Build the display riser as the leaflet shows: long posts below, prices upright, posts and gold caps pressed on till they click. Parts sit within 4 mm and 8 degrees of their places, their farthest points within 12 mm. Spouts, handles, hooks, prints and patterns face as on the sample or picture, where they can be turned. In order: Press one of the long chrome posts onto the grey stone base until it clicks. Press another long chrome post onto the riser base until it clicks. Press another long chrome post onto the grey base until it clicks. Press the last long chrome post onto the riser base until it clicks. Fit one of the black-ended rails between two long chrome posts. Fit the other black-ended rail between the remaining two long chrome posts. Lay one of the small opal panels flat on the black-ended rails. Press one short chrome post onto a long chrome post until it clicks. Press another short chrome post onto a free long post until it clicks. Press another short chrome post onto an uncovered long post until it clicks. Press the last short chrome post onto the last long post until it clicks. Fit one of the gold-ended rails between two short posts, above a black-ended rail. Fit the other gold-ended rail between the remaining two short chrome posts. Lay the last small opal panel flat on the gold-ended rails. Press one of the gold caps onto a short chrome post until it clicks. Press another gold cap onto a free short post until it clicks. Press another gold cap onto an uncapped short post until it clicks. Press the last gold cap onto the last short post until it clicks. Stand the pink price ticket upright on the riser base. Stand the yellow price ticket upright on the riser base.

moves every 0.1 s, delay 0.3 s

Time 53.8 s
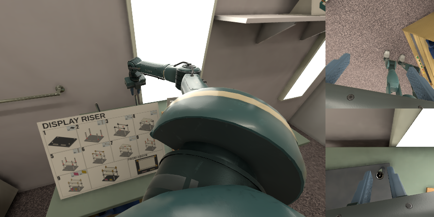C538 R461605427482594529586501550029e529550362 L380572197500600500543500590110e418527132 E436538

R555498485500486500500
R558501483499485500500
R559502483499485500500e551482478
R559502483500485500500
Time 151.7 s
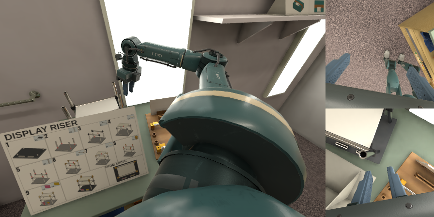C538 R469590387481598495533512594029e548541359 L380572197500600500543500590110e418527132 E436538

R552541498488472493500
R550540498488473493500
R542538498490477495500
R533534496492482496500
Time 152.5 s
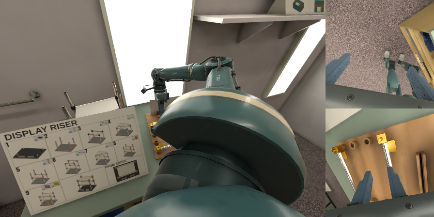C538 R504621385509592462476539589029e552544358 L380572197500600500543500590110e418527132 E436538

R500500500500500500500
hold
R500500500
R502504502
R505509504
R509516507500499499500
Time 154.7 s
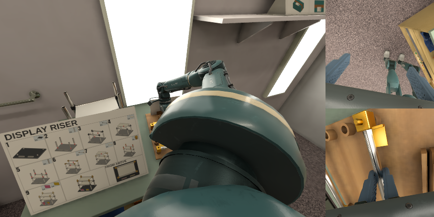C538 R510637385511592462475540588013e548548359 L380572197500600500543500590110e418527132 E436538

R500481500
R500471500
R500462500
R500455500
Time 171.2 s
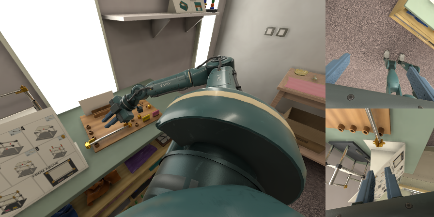C538 R434601352418554481550551431020e549544359 L380572197500600500543500590110e418527132 E436538

R485498504507506509500e479486505 Le500500500
R486501504507505508500e479490505
R486505506508508508500e475494504
R485514509513514508500e464500505
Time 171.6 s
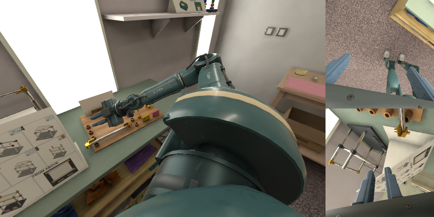C538 R425600353409541493534566433020e541541361 L380572197500600500543500590110e418527132 E436538

R486522512518520505500e456509504
R496534510520523499500e457521500
R507541506520524493500e461531497
R516544501517522489500e469537494
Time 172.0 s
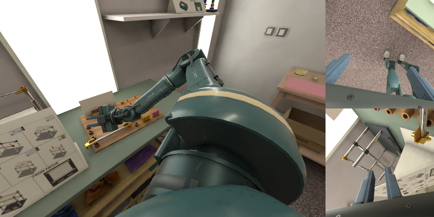C538 R418605357406529518514581443020e526541363 L380572197500600500543500590110e418527132 E436538

R521541497514519486500e479538492
R521533495511514486500e485530492
R518525494509510489500
R513516496506507492500
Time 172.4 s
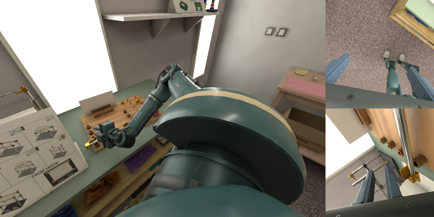C538 R424624357422532554511592462020e513556361 L380572197500600500543500590110e418527132 E436538

R508509497503504495500
hold
hold
hold
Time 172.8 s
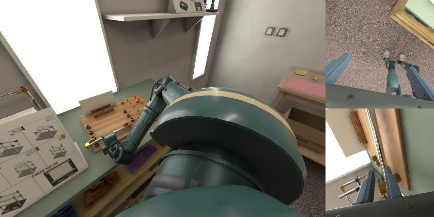C538 R430632355433536565520593469020e508562358 L380572197500600500543500590110e418527132 E436538

hold
hold
R499500501
hold
R499500500
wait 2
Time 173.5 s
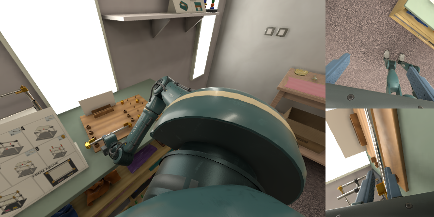C538 R430632355433536565520593469020e508562358 L380572197500600500543500590110e418527132 E436538

R497502501
R494505503499500500500
R492507505
R491507507
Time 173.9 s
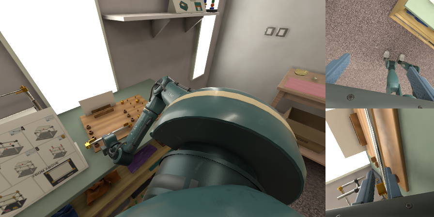C538 R429632356433536565520593469020e507563358 L380572197500600500543500590110e418527132 E436538

R490506508
R491505508
R493504506
R496503504
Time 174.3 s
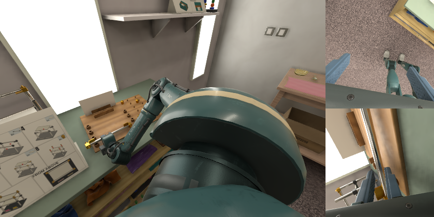C538 R426635358433536565519593468020e505564357 L380572197500600500543500590110e418527132 E436538

R498502503500499500500
hold
R500500500
R500499500500500500480
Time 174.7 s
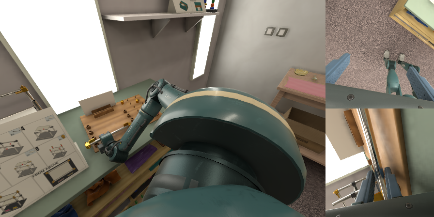C538 R423636360433536565520593468020e504564357 L380572197500600500543500590110e418527132 E436538

hold
R500500500
hold
hold
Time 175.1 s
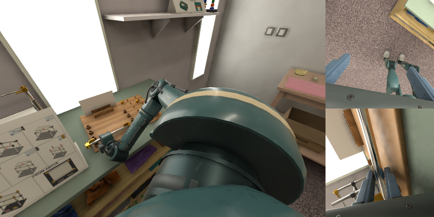C538 R423636361433536564520593468014e505564357 L380572197500600500543500590110e418527132 E436538

hold
R500496499
R500490500
R497479503500500501500e504487505
R493469506500500503500e505482506
R486460512500500507500
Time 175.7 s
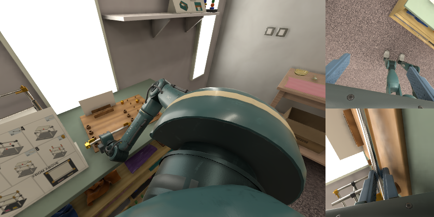C538 R423635360433537564520593468013e505563357 L380572197500600500543500590110e418527132 E436538

R479453519500500511500
R475449523501500513500
R474447525501500514500e503485503
R475444525500499515500e504483503
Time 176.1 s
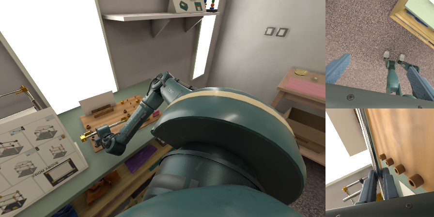C538 R418621364430532564513594468013e509556360 L380572197500600500543500590110e418527132 E436538

R477442522500497515500e507485503
R480441520500497514500e509486503
R482440518500496514500e507488502
R483439516500494514500e509487502
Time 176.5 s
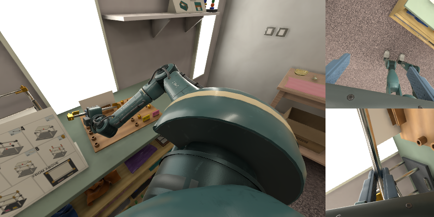C538 R406594376423514563490594467013e511549361 L380572197500600500543500590110e418527132 E436538

R485438513500492514500e510487502
R487437508500490513500e509488502
R489437504499488512500e510488501
R490437497499484509500
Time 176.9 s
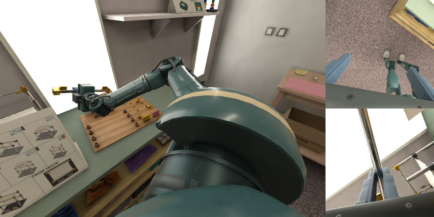C538 R399570383418499557475591465013e515543362 L380572197500600500543500590110e418527132 E436538

R492439490498480506500
R495449482497476501500
R498462475496474495500
R503482472495476488500
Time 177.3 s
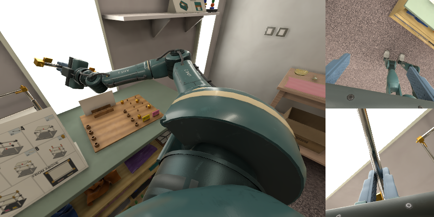C538 R394539382407486534471585455013e520538363 L380572197500600500543500590110e418527132 E436538

R508498473495478483500
R514511476495481478500e510466494
R520524481495485472500e507471494
R527533489495491468500e507480495
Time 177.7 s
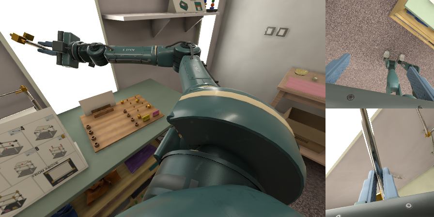C538 R395529372400500503498583445013e525529362 L380572197500600500543500590110e418527132 E436538

R533537495495496467500e507487496
R539538501496500466500e505494498
R543537506497503466500e504500500
R547533511498507466500e503504501
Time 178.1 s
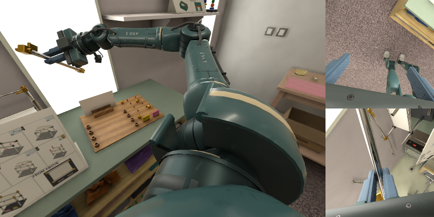C538 R405541366410541484542570442013e529520359 L380572197500600500543500590110e418527132 E436538

R551528514499511467500e502504501
R554522516500513468500e502504501
R555516516500515469500e501500500
R554511515501516471500e500500500
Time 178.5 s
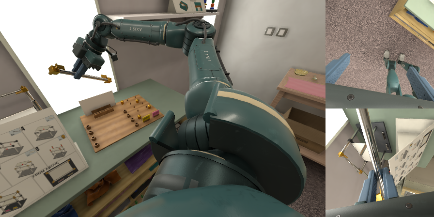C538 R428557371445583489566534433013e531521360 L380572197500600500543500590110e418527132 E436538

R550506513503516473500e500500500
R540503510502513479500e498498500
R526501507501508486500e499496499
R513501503501504493500
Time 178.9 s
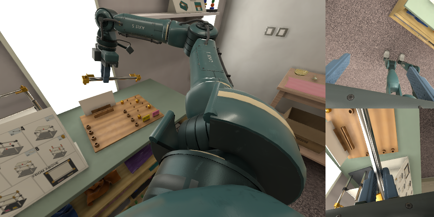C538 R449562377480598499558511420013e532521360 L380572197500600500543500590110e418527132 E436538

R504500500501501497500
hold
R500500500500500500500
hold
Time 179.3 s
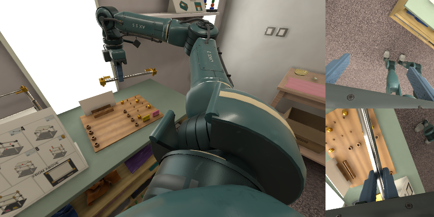C538 R459563380498600503550503413013e532520359 L380572197500600500543500590110e418527132 E436538

B504501504
B514502515
B528505530
B541508544
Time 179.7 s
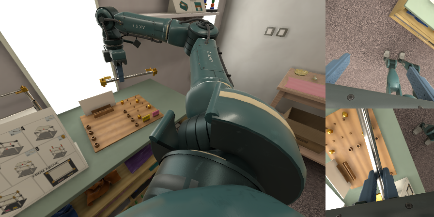C538 R459563380498600503550503413013e531521360 L380572197500600500543500590110e417527132 E436538

B550511554
B556513561
B559513564
B558513563
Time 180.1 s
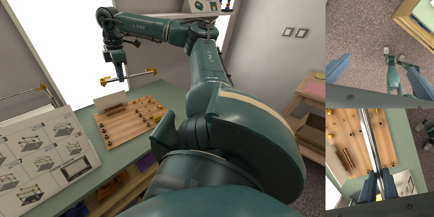C538 R459563380498600503550503413013e526521360 L380572196499600500543500590110e417527130 E436538

B553512558
B546510550
B536507539
B523505526
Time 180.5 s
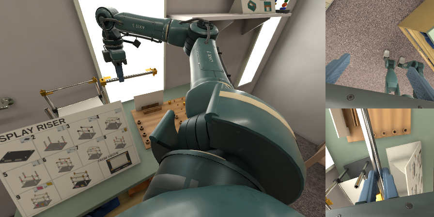C538 R459563380498600503550503413013e527520360 L380572196500600500543500590110e417527130 E436538

R502499500 B509502511
hold
hold
hold
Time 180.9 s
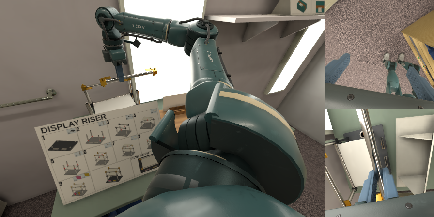C538 R459563380499600503550503413013e532520359 L381572197500600500543500590110e419527132 E436538

hold
hold
hold
hold
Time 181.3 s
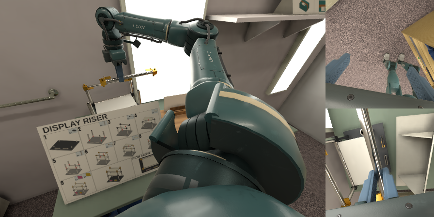C538 R459563380498600503550503413013e532521359 L380572197500600500543500590110e418527132 E436538

hold
R501504500496500498500
R503509500491500495500
R506517501484501490500
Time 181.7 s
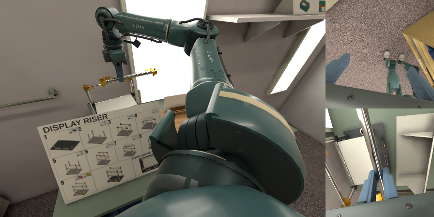C538 R459563380498600503550503413013e532520359 L380572197500600500543500590110e418527132 E436538

R507522501480501488500
R506518501483501490500
R504511501489501493500
R502505500495500497500
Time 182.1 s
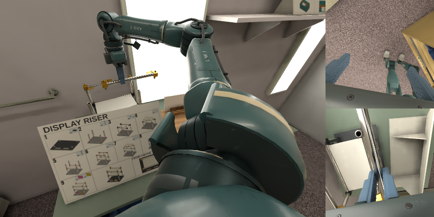C538 R460568380508598484548482414013e524521360 L380572197500600500543500590110e418527132 E436538

R501501500498500499500
R500499500
hold
hold
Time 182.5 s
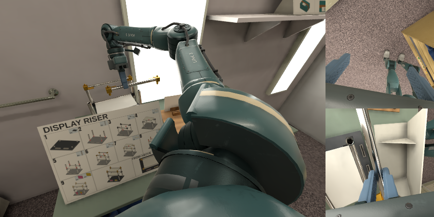C538 R462573380516594470546466418013e519522360 L380572197500600500543500590110e418527132 E436538

hold
R501500499
R502500499
hold
hold
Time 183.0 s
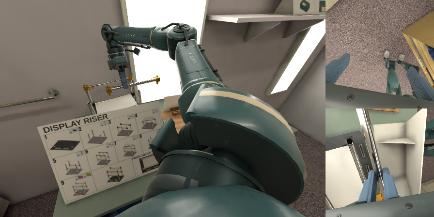C538 R462573380517594469545465418013e519523360 L380572197500600500543500590110e418527132 E436538

hold
R493500499
R486502498
R477503496
R471504494
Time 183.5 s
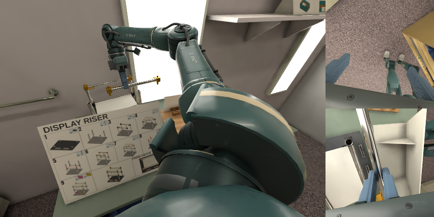C538 R462573380516594469545465418013e518522360 L380572197500600500543500590110e418527132 E436538

R468504493
R468504494
R470504495
R474505496
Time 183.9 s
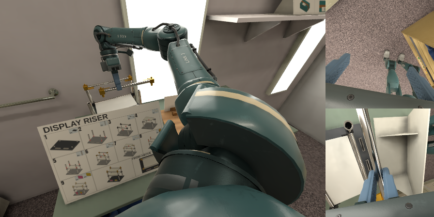C538 R451575378517594469545465418013e506522358 L380572197500600500543500590110e418527132 E436538

R483506497
R492507498
R498508499
R500509500
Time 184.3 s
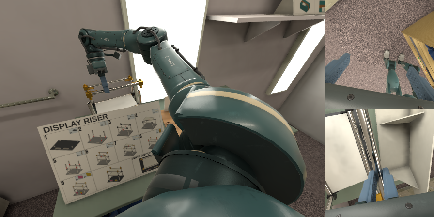C538 R439577376517594469545465418013e495524354 L380572197500600500543500590110e418527132 E436538

R501511501500500499500
R501512500
R500511500
R501508501
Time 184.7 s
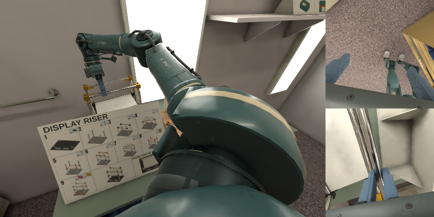C538 R438581376517594469545465418013e494526355 L380572197500600500543500590110e418527132 E436538

hold
R501504500
hold
hold
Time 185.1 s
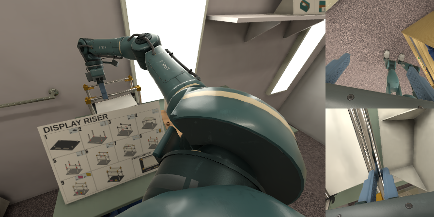C538 R438584376517594469545465418013e493527355 L380572197500600500543500590110e418527132 E436538

R501502500
R501500500499500500514
hold
hold
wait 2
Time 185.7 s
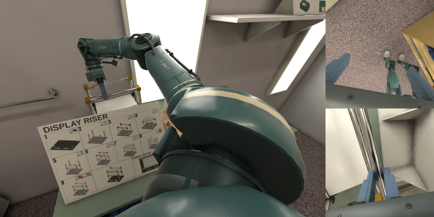C538 R438584376517593469545464418026e494527355 L380572197500600500543500590110e418527132 E436538

hold
R499495501
R499488503
R503481507
R510476512
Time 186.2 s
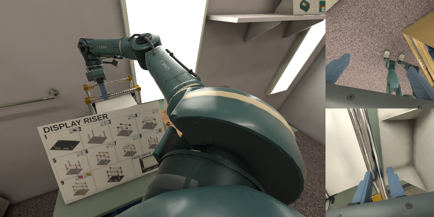C538 R438582376517593469545464418027e493527355 L380572197500600500543500590110e418527132 E436538

R520477516
R527482517
R525488514
R517493509
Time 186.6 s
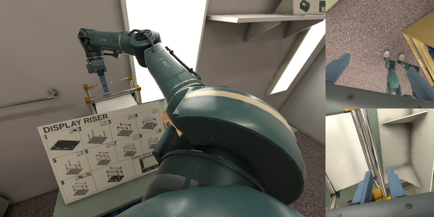C538 R442574381517593469545464418027e495524355 L380572197500600500543500590110e418527132 E436538

R507498504
hold
R500500500
hold
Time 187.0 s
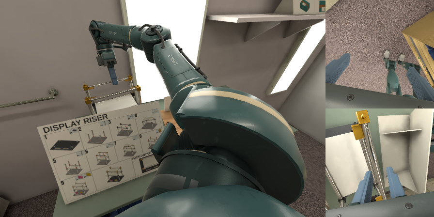C538 R450570385517593469545464418027e500523356 L380572197500600500543500590110e418527132 E436538

hold
B497497500
B492492500
B486486500
B481480500
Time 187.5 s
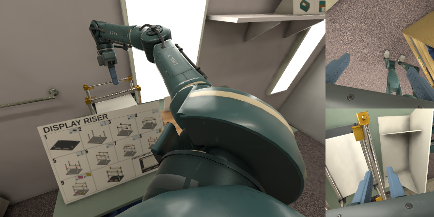C538 R450570385517593469545464418027e501523356 L380572197500600500543500590110e418527132 E436538

B477475500
B474472500
B471469500
B468466500
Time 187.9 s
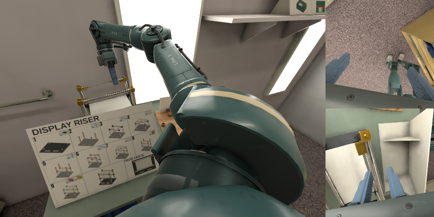C538 R450570385517593469545464418027e500523356 L380572197500600500543500590110e418527132 E436538

B467465500
B467465500
B468465500
B469467501
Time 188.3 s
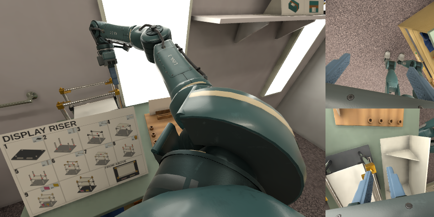C538 R450570385517593469545464418027e500523356 L380572197500600500543500590110e418527132 E436538

B472470501
B475474500
B479478500
B483482500
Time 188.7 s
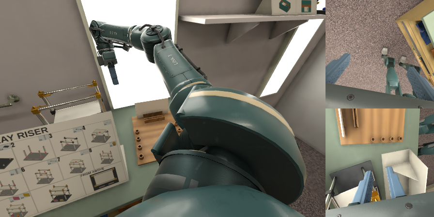C538 R450570385517593469545464418027e500523356 L380572197500600500543500590110e417527132 E436538

B489488500
B494494500
hold
hold
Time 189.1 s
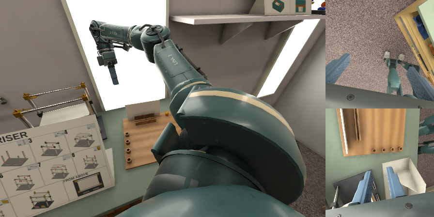C538 R450570385517593469545464418027e500523356 L380572196499600500543500590110e417527132 E436538

hold
hold
hold
R502501501499497502485
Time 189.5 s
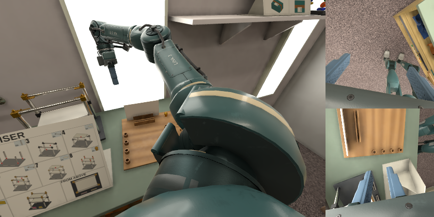C538 R450570385517593469545464418027e500523356 L380572197500600500543500590110e418527132 E436538

R504503502498492505500
R509505503496486509500
R513507505494480513500
R515509506493475517500
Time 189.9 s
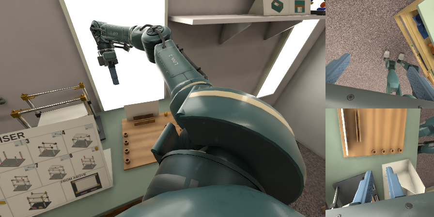C538 R451571386515593468554465423013e502523357 L380572197500600500543500590110e418527132 E436538

R516509506494473519500
R516509506495473520500
R516510506496473520500
R516510507497474521500
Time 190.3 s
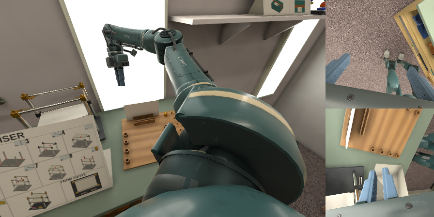C538 R457574388506593463582474448012e512527360 L380572197500600500543500590110e418527132 E436538

R516509507498474522500
R516509507500474522500
R515509507501475523500
R514509507503476524500
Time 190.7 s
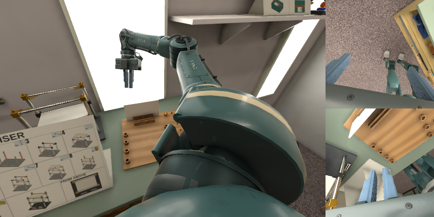C538 R464579391492590457599502486012e523532362 L380572197500600500543500590110e418527132 E436538

R515510508505476524500
R515509509507477524500
R515509510508478524500
R515509510510478524500
